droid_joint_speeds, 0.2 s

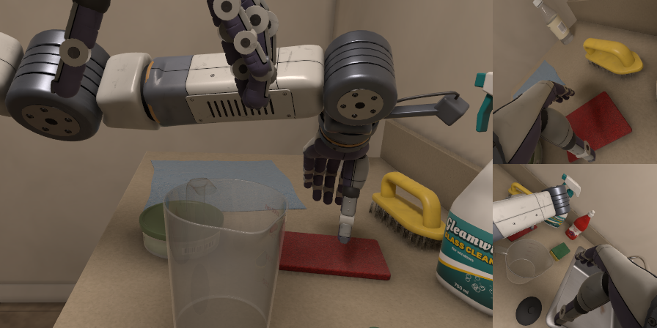R joints 110 18 -85 101 -106 93 -98, 527 19 268, 0 0 -100, 100 0 0, 96, tips 15 -12 123, 21 106 124, 4 106 125, -13 107 122, -28 104 102. L joints 75 4 -45 32 6 -100 90, 747 248 68, 0 1 -100, -22 -98 -1, 96, tips 15 12 123, 21 -106 124, 4 -106 125, -13 -107 122, -28 -104 102. Torso joints 713. Camera 549 -263 305, 12 94 -31, 99 -11 5

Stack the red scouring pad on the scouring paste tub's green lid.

[-0.01, 0.02, 0.00, 0.01, 0.00, -0.01, -0.01, 0.00, 0.000, 0.000, 0.000, 0.000, 0.000, 0.000, 0.000, 0.000, 0.000, 0.000, 0.000, 0.000, 0.000, 0.000, 0.000, 0.06, -0.07, -0.01, -0.18, -0.01, 0.05, 0.00, 0.00, 0.000, 0.000, 0.000, 0.000, 0.000, 0.000, 0.000, 0.000, 0.000, 0.000, 0.000, 0.000, 0.000, 0.000, 0.000, 0.000]
